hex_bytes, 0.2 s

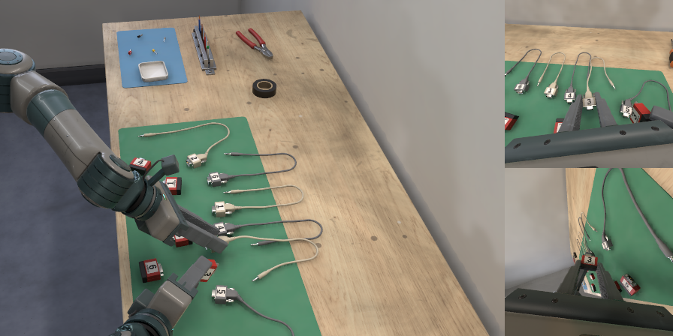R -62 824 664, 31 36 88, -46 87 -19, 39. L -36 862 780, 66 72 20, 39 -11 -91, 30. Camera 908, 3 66 75, 100 -4 0

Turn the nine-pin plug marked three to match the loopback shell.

800800800800800800C658007ED81072C79068FFF7
